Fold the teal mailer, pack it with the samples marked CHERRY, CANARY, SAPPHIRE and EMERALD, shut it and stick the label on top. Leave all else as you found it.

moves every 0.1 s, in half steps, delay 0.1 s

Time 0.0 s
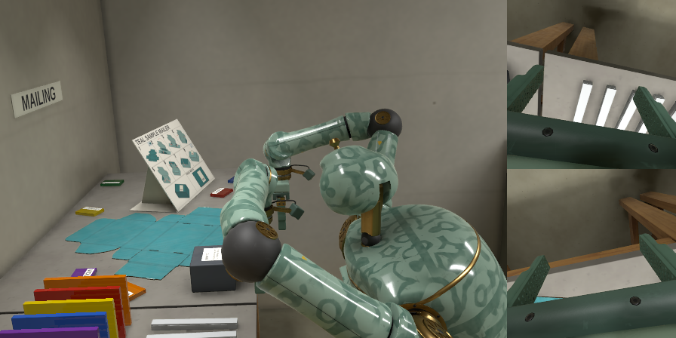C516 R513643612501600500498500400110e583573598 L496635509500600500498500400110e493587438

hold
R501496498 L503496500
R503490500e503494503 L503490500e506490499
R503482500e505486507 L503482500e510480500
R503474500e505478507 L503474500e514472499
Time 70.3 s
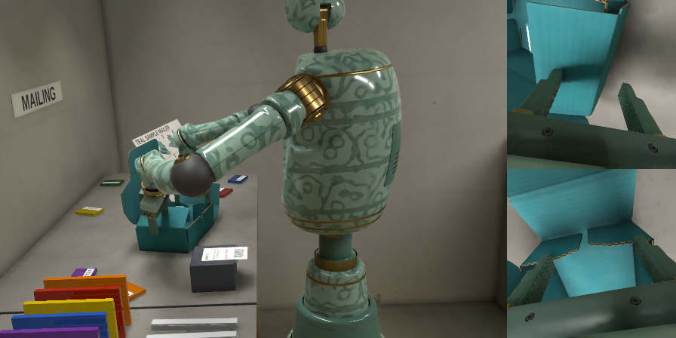C516 R444646669501600499597499475097e501583712 L424639613492587549473545415070e462581524

L507512526496498505500
L503510518487498510500
L500510510480496515500
L495510506475494518500
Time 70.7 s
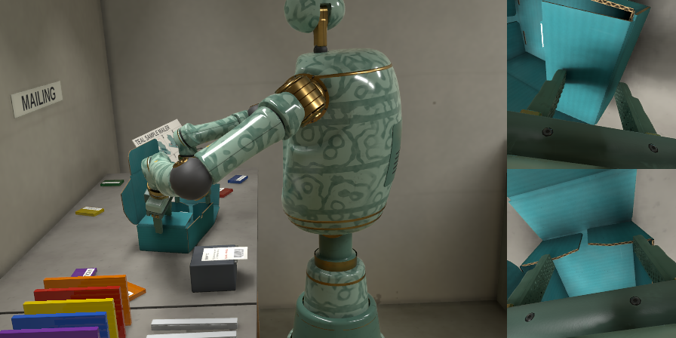C516 R444646669501600499597499475097e501583712 L426641619489588546472542413061e460583529

L492510501472494521496
L490508502472494521500
L490510502471492520500
L490510502471492520500
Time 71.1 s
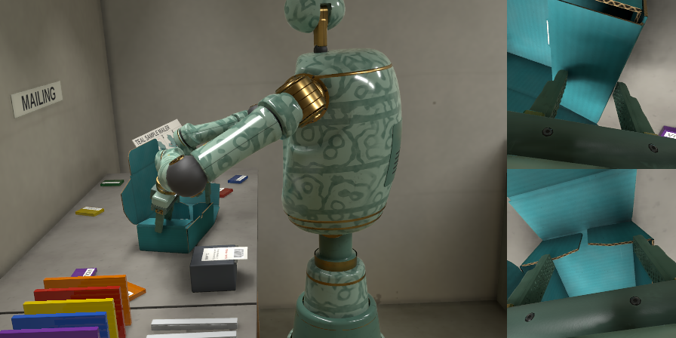C516 R444646669501600499597499475097e501583712 L425643620474593528472520406057e457584536

L489516501476494519500
L486528501487498515500
L484538497495500509485
L482542493e506510502
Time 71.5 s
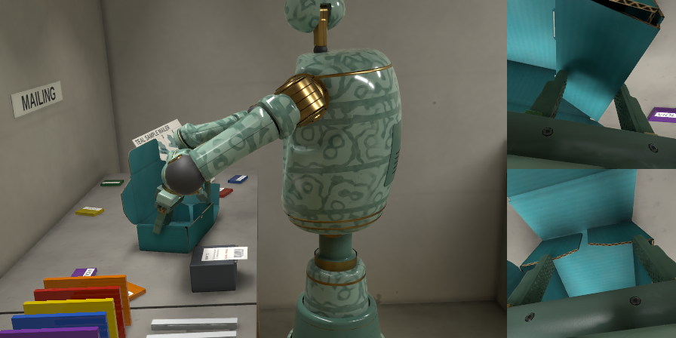C516 R444646669501600499597499475097e501583712 L423647620461591511475501403057e456586544

L483542489502500501471e506508499
L484536484
L492534485500500500490
L492526491498500499479
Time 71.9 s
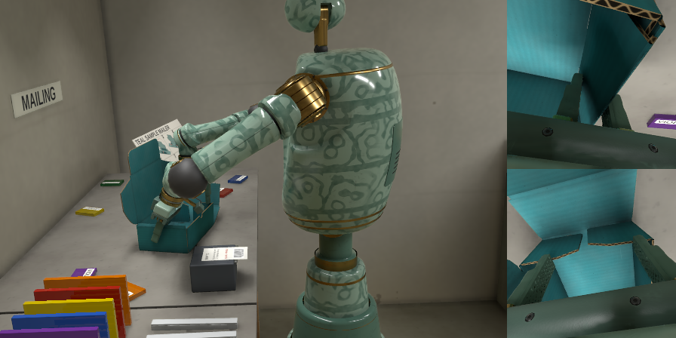C516 R444646669501600499597499475096e501583712 L419654618459590512475501403021e457587544

L495514493
hold
hold
hold
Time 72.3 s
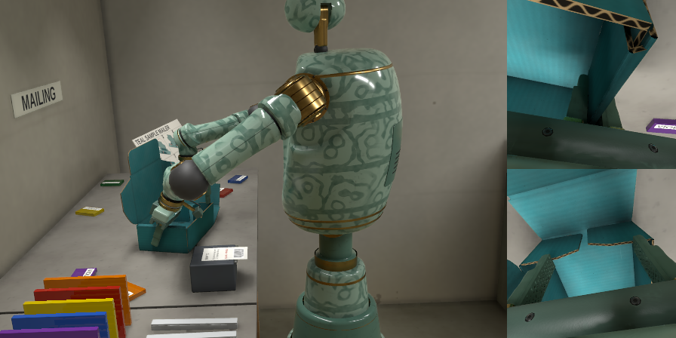C516 R444646669501600499597499475096e501583712 L419656617459591511474501403009e458588543

hold
hold
hold
hold
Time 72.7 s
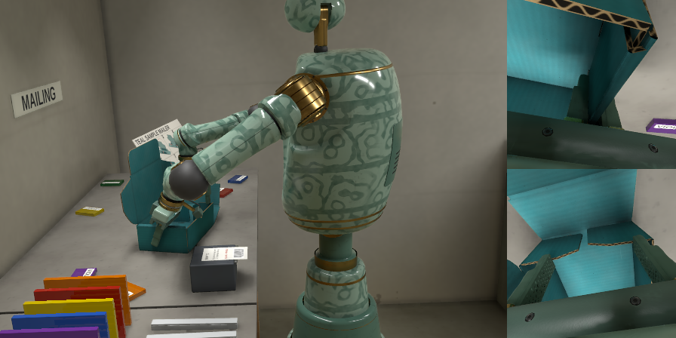C516 R444646669501600499597499475096e501583712 L419656617459591511474500403009e458588543

hold
L497518500500498500506
L497530500
L499538502
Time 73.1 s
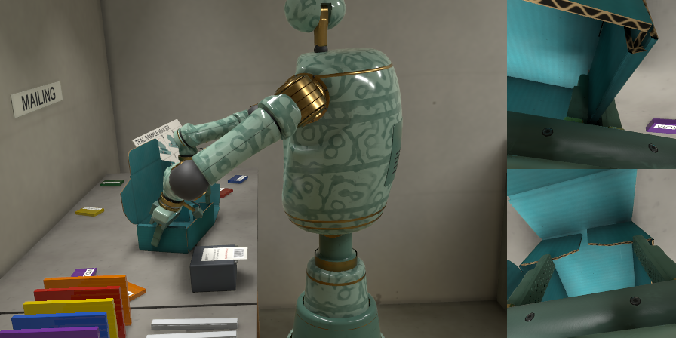C516 R444646669501600499597499475096e501583712 L419657617458590511475500403009e458589544

L500536500500500497506
R502524501 L500534500
R500524503
hold
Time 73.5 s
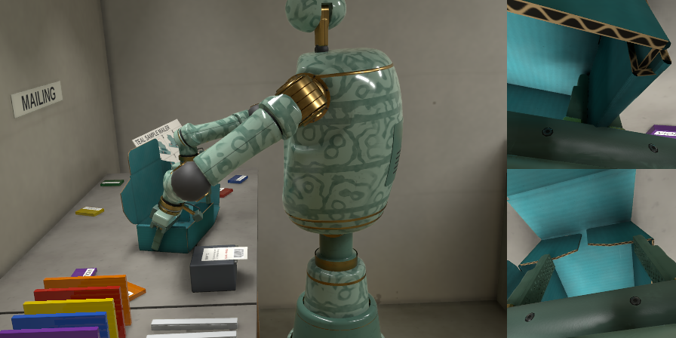C516 R444646669501600499597499475097e501583712 L419659617460591510475500403010e458589544

hold
R502480501502504504500
R506440499501510506488
R504432498498526509500
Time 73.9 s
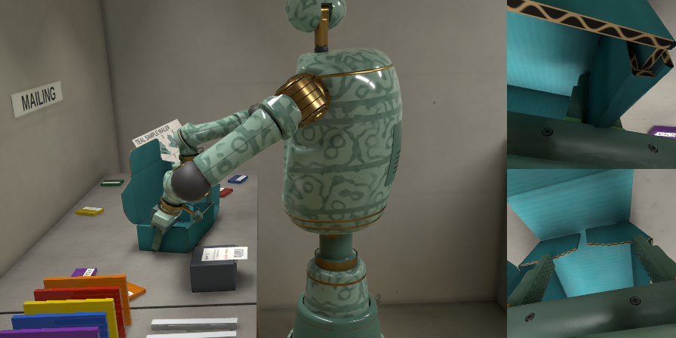C516 R445644669501600500597499474097e501582713 L419660617460591510475500403010e458590544

R504452498495544509483
R505468504492554509500
R506476515492558509500
R511482537492558506500
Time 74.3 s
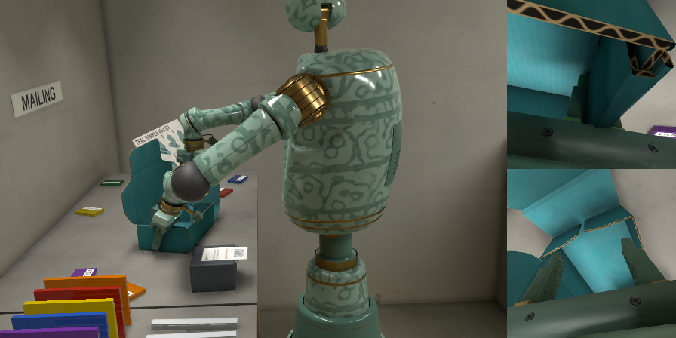C516 R447632669494600497585504447070e503576720 L419660617460591510475500403009e458590544

R515490557489556504500
R519496578486558504500
R521500590486558504500
R520502598487556503500
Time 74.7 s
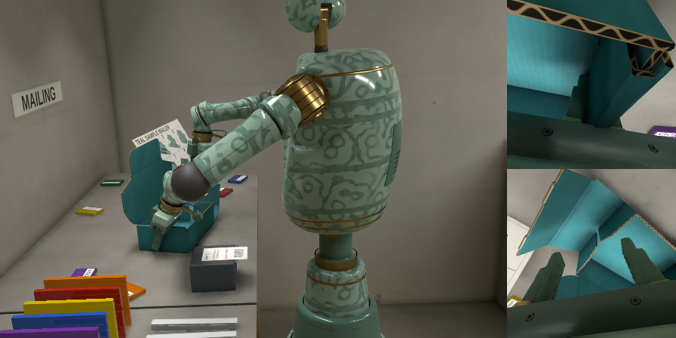C516 R450629681487599494553502416070e512574731 L419660617460591510475500403009e458590544

R520504595486556501500
R517506589486556501500
R512512586486556501500
R502530567483556499500
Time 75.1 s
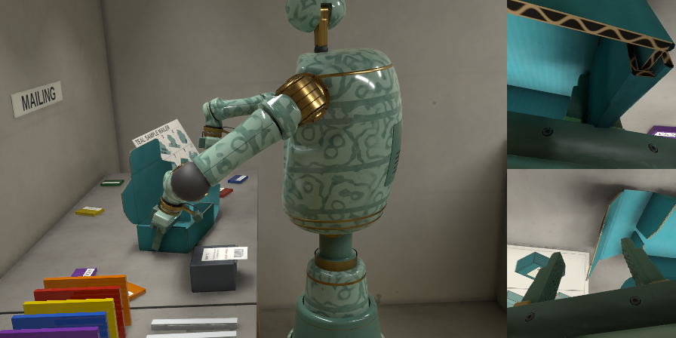C516 R456630704481598491507492401070e531573744 L419660617460591510475500403009e458590544

R491542545481552497500
R491530524488532498500
R494512508
hold
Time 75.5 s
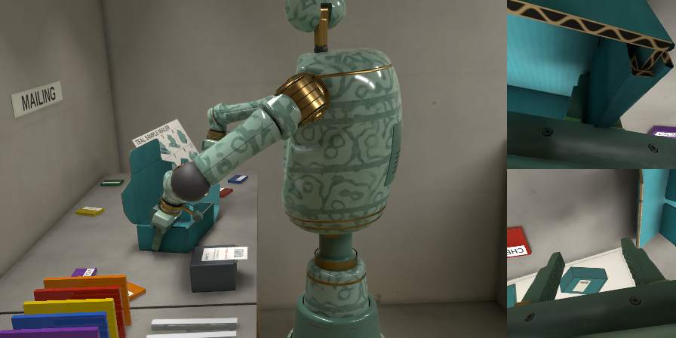C516 R456636712479597487477482404070e534575745 L419660617460591510475500403009e458590544

hold
hold
hold
R498500499
hold
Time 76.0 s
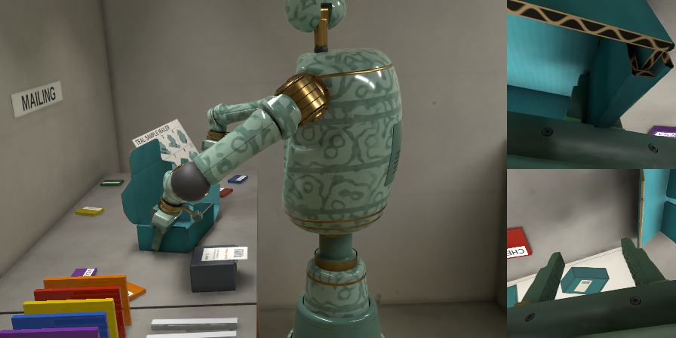C516 R456636712478597487477482404070e534575745 L419660617460591510475500403009e458590544

hold
R496502499
hold
hold
R495526496
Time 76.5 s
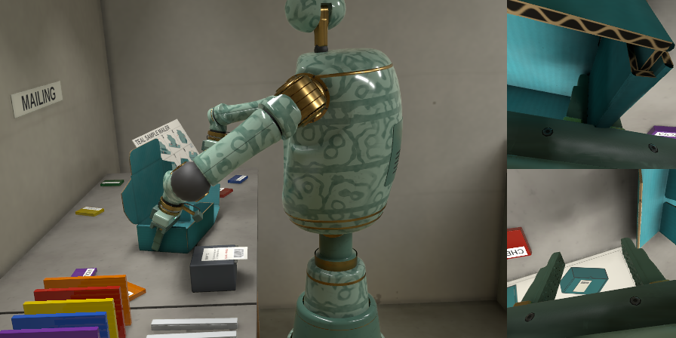C516 R456636712478597487477482404070e534575745 L419660617460591510475500403009e458590544

R495546488497500500500
R490534471494500501500
R486506457493500502500
R484488445493500502500
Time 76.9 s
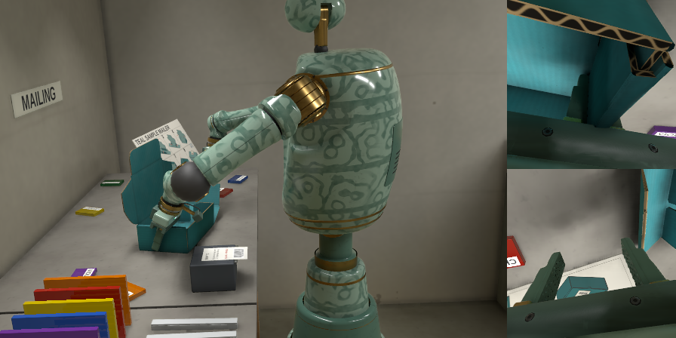C516 R455642709478596485477480405070e533578743 L419660617460591510475500403009e458590544

R480480439493498502500
R478482435492498504500
R479486431488498505500
R477490431486500507500
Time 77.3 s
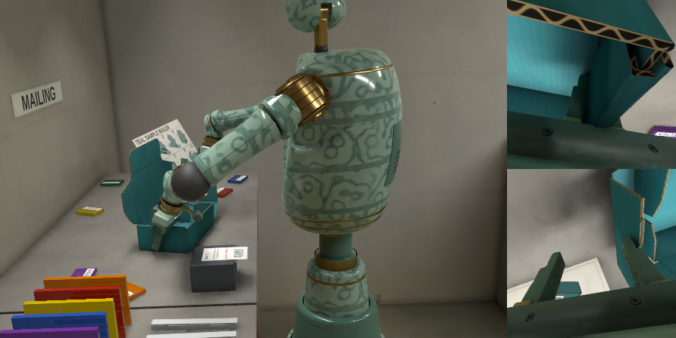C516 R452638695476595480478474406070e528579740 L419660617460591510475500403009e458590544

R474498431485500506500
R473506436485498506500
R472516443484498507500
R473524449485498506500
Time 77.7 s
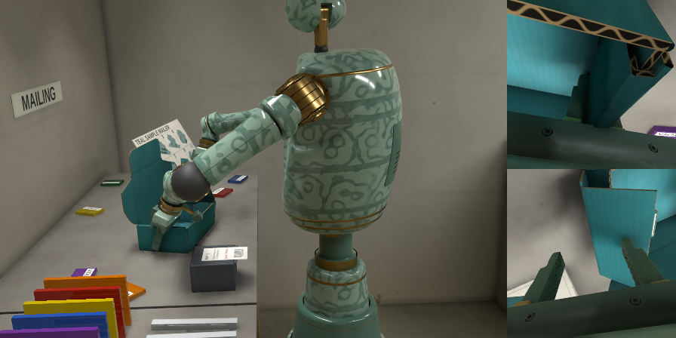C516 R447637680472591469480463409070e523583735 L419660617460591510475500403009e458590544

R476528451486498504494
R480522458492500504500
R488518464497502500492
R492514472506502499500
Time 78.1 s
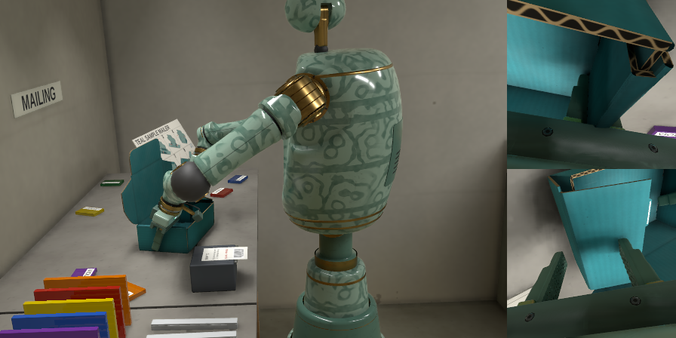C516 R442642670469586460483454413064e520589729 L419660617460591510475500403009e458590544

R493514481514502502500
R492512491525504505500
R490510500533506504500
R487510503536508504500
